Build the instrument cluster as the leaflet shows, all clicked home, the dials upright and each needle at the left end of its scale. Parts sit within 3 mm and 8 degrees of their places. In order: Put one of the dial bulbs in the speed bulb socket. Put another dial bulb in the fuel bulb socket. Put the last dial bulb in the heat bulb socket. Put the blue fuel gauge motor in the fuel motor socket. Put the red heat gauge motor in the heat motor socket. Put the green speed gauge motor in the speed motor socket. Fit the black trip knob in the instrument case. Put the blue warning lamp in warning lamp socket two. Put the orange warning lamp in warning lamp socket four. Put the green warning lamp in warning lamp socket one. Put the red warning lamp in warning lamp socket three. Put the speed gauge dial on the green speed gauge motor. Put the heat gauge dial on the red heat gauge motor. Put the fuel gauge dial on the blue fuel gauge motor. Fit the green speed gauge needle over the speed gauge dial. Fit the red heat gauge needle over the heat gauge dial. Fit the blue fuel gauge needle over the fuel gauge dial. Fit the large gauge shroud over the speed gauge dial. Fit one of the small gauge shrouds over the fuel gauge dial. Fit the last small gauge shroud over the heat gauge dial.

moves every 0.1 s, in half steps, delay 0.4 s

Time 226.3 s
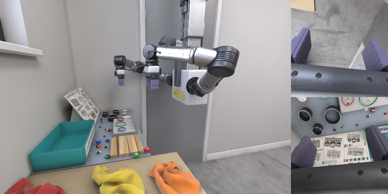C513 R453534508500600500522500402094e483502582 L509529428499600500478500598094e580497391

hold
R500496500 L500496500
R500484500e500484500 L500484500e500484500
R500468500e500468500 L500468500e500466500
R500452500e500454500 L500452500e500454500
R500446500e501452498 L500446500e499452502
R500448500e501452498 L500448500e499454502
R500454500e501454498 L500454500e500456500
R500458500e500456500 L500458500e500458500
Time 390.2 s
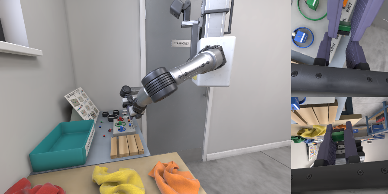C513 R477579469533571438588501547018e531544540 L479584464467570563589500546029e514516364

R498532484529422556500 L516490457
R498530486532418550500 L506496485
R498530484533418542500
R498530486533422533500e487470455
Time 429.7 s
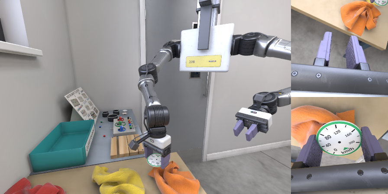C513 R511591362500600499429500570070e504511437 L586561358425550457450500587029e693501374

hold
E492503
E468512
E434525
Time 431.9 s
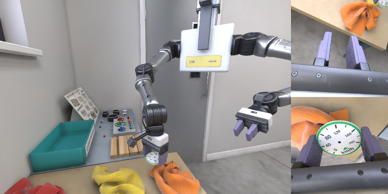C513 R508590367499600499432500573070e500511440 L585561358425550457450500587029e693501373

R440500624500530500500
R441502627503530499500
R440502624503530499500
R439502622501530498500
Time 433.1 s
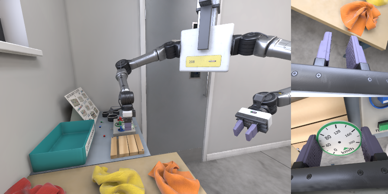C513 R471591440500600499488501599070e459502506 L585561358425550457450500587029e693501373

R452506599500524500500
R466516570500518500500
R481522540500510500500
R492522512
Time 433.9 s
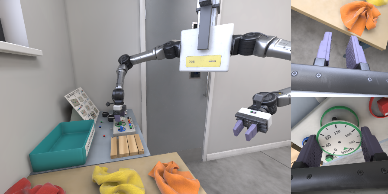C513 R453595478500600500520500598070e460491535 L585561358425550457450500587029e693501373

R501500498
R502502496
R502506496
R502510496
R501512498
R500512500
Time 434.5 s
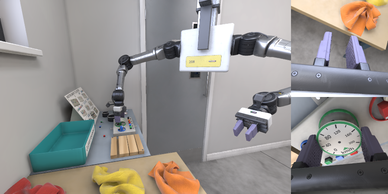C513 R453596477500600500520500598070e460492535 L585561358425550457450500587029e693501373

R500512500
R504514502
R504512500
R506512501
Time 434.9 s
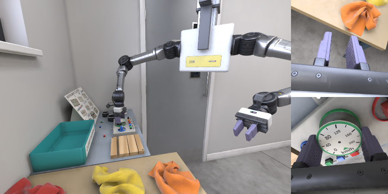C513 R453598477500600500520500598070e460493534 L585561358425550457450500587029e693501373

R502500501
hold
R501500498500500500506
hold
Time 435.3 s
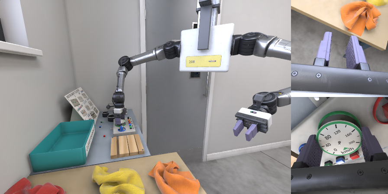C513 R453599477500600500520500598070e460494533 L585561358425550457450500587029e693501374

hold
hold
R500500500500500500514
hold
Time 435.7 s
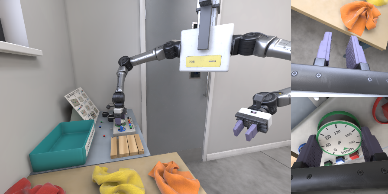C513 R453599477500600500520500598070e460494533 L585561358425550457450500587029e693501373

hold
hold
hold
R500494500
R500482500
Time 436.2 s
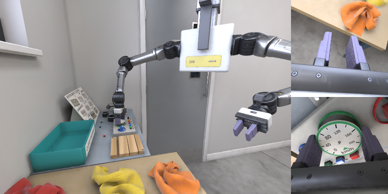C513 R453599477500600500520500598076e460494533 L585561358425550457450500587029e693501373

R499466506
R498454519501500498496
R497458547
R497476581
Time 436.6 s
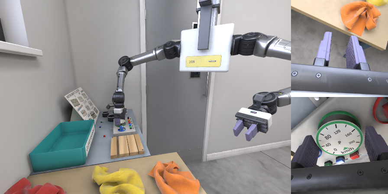C513 R453599477500600500520500598084e460494533 L585561358425550457450500587029e693501373

R497498607500502500496
R496510623500502500496
R495512626500500500496
R496514629500500500496
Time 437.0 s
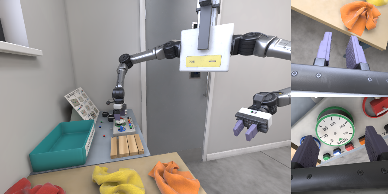C513 R453591481500600500520500598081e460488539 L585561358425550457450500587029e693501373

R496514629500500500496
R496514629500500500496
R494514628500500500496
R495514626500500500496
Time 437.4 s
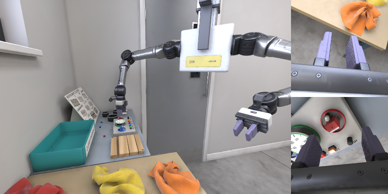C513 R452592505500600500521500598073e464479551 L585561358425550457450500587029e693501373

R495522611500500500496
R497532589500500500495
R497536556
R499532526
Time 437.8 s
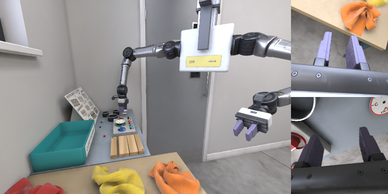C513 R450595534500600500521500598063e467472558 L585561358425550457450500587029e693501373

R498520508
R499510502
hold
hold
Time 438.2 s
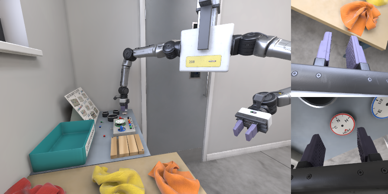C513 R449601550500600499521501598059e467476557 L585561358425550457450500587029e693501373

R500500500
R500506500
R500516500
R499526497
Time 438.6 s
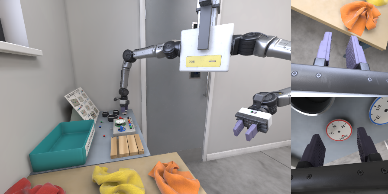C513 R449603551500600500521500598059e466477556 L585561358425550457450500587029e693501373

R499532497502500501500
R500528500
R500518500500500500496
R499508502
hold
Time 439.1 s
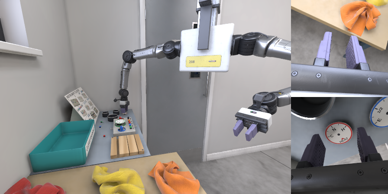C513 R449606551500600500521500598059e466480555 L585561358425550457450500587029e693501373

hold
R501500498500500500496
hold
R500500500500500500496
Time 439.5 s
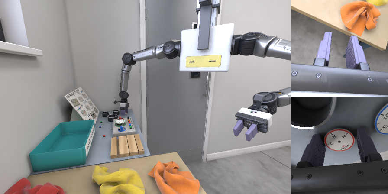C513 R449610551500600500521500598059e465484553 L585561358425550457450500587029e693501373

hold
R500500500500500500496
hold
R500500500500500500496
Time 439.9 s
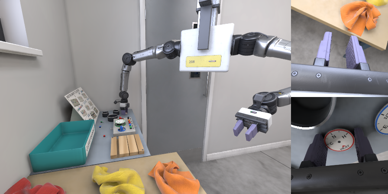C513 R449610551500600500521500598051e465484553 L585561358425550457450500587029e693501373

hold
hold
R500492500
R499482497
R499468488
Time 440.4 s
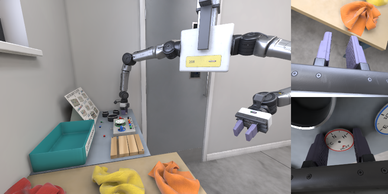C513 R449610551500600500521500598046e465484553 L585561358425550457450500587029e693501373

R500458473
R500458440
R499462411
R499468386
R500470376500502500500
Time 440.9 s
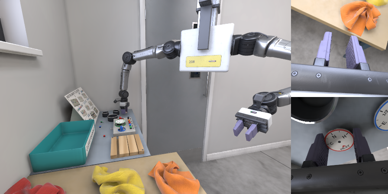C513 R449606549500600500521500598046e466479555 L585561358425550457450500587029e693501373

R499472373
R498472375
R498478384
R499486400
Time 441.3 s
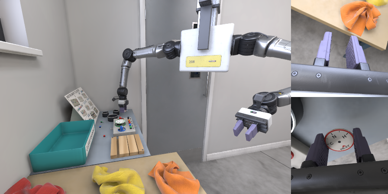C513 R449598531500600500521500598046e466476555 L585561358425550457450500587029e693501373

R501502434
R500514467e489520472
R501518489
R498514495
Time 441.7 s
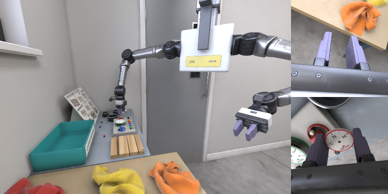C513 R449593509500600500522500598046e464479551 L585561358425550457450500587029e693501373

hold
hold
hold
hold
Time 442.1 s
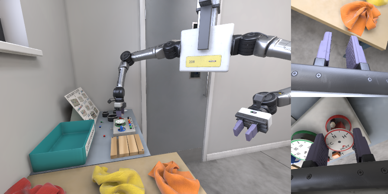C513 R449595499500600500522500598046e462483546 L585561358425550457450500587029e693501373

R500502500
R502506501
R502510501
R500512500
R500512500
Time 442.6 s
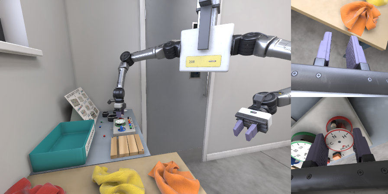C513 R449596499500600500522500598046e462484546 L585561358425550457450500587029e693501373

R502516501500500500506
R505514503
R506512501
R505514503
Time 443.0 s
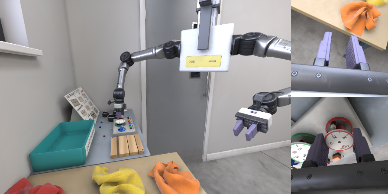C513 R449598499500600500522500598046e462485544 L585561358425550457450500587029e693501374

R500500500
hold
R500500500
hold
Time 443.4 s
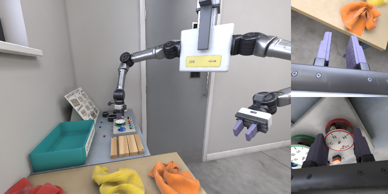C513 R450599499500600499522500598046e462486544 L585561358425550457450500587029e693501374

hold
hold
R499500502500500500512
hold
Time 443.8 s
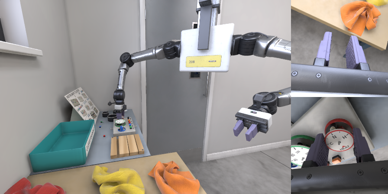C513 R450599499500600500522500598045e462486544 L585561358425550457450500587029e693501373

hold
hold
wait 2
R501496498
R500488500
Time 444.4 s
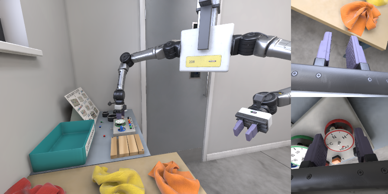C513 R450599499500600500522500598057e462486544 L585561358425550457450500587029e693501373

R499480502500504500500
R499470506500512500500
R500468513503530499500
R500476529503554499500
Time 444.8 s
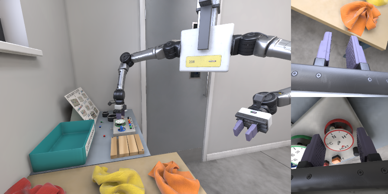C513 R450598499500600500522500598057e462485545 L585561358425550457450500587029e693501373

R499490539503576499500
R499500548504592500500
R498504550506598501500
R498506550506600501500
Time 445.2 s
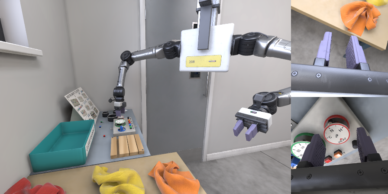C513 R449593501500600501536499593057e462482547 L585561358425550457450500587029e693501373

R498506550505600503500
R497506552507600503500
R498506550507600503500
R498506550507600503500
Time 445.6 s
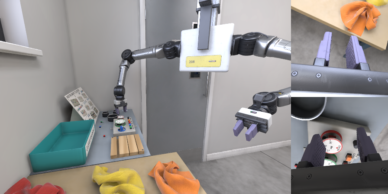C513 R449593511502600504585497553057e464479551 L585561358425550457450500587029e693501373

R500504551508600506500
R500504551508598506500
R500504551510598507500
R498506550509600509500
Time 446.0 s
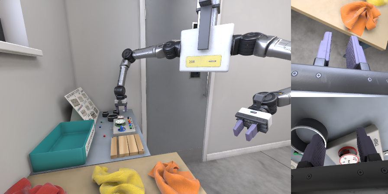C513 R448594522503600507597499476057e465477554 L585561358425550457450500587029e693501373

R498506550509600509500
R499506553509600509500
R497504552510600511500
R498504550510598511500
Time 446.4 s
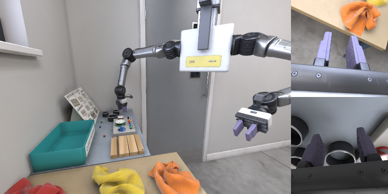C513 R448595533504599511559506419057e466475556 L585561358425550457450500587029e693501373

R498504550510598511500
R498506550512598512500
R498506550511598514500
R501506549511598514500
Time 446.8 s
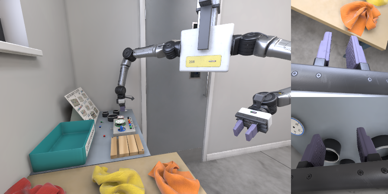C513 R448596543506599514492514401057e466474556 L585561358425550457450500587029e693501373

R500504551513598515500
R498504550513598515500
R498504550512598517500
R498504550514596518500
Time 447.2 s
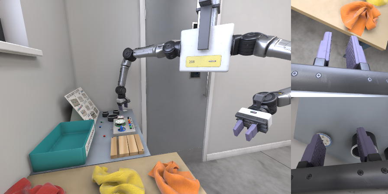C513 R447597552507598516436517425057e466474557 L585561358425550457450500587029e693501373

R499508548514590518500
R498512541512580517500
R499516530507560512500
R500516518504534506500
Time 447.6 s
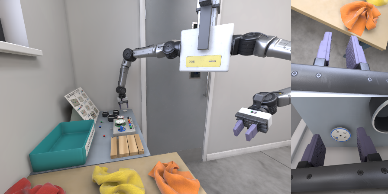C513 R447598563509598519402512486057e467475557 L585561358425550457450500587029e693501373

R499514506503514504500
hold
R500502500
hold
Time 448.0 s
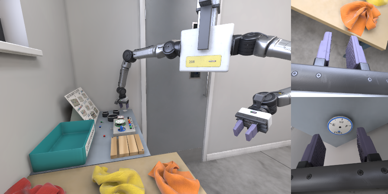C513 R446601571510597522407501538057e466478556 L585561358425550457450500587029e693501373

hold
R500500500497488496500
R500500500497472492500
R500498500494446486500
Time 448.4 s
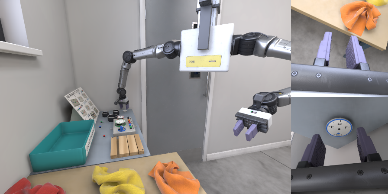C513 R446602571509597522408500539057e466479555 L585561358425550457450500587029e693501373

R502496501491426482500
R501496503488412479500
R501496503487406476500
R500496500487404476500
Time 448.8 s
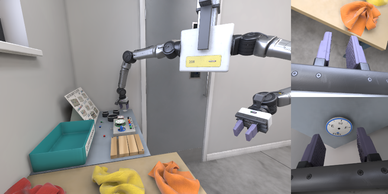C513 R446602571510597522404504527057e466479555 L585561358425550457450500587029e693501373

R502496501486404478500
R502496501486404478500
R503496504486404478500
R501496503484402477500
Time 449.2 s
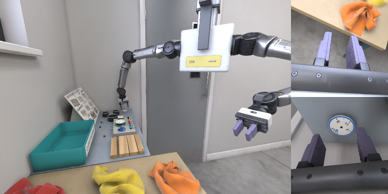C513 R447601571512597521408518465057e466479556 L585561358425550457450500587029e693501373

R501496503484402477500
R500496500484404479500
R500498500484404479500
R501498503484404479500
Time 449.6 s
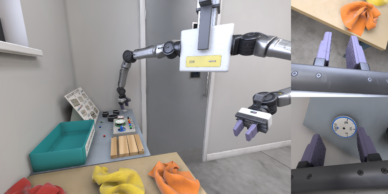C513 R447600572513597520454524414057e466478556 L585561358425550457450500587029e693501373

R501498503484406479500
R501502503486418482500
R502508501488434488500
R502512501491458491500
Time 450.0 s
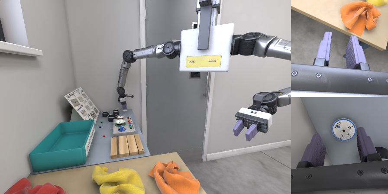C513 R447600572515597518522515404057e466478556 L585561358425550457450500587029e693501373

R502514501495480496500
hold
R500504500500498500500
hold
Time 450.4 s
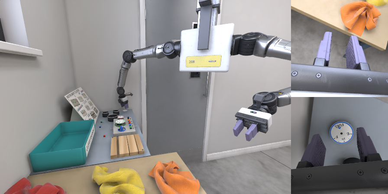C513 R447601572517597518571501430057e466479556 L585561358425550457450500587029e693501373

hold
R503506504
R506516505
R508528506
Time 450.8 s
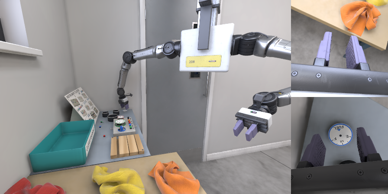C513 R447602572517597518573500432057e466480555 L585561358425550457450500587029e693501373

R506534505
R503528504501500503500
R502518501501500503496
R499508502
